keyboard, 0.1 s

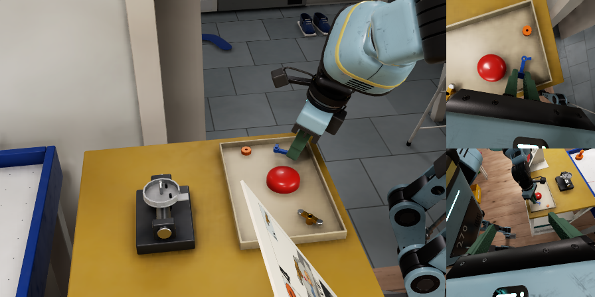R 179 294 1051, 9 65 -75, -99 -2 -13, 110. L 123 600 781, -31 94 13, 39 0 92, 13. Base. Camera 1488, -1 61 79, 100 1 0

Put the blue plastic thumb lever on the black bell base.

L> a12 r12 s11 q2 x4
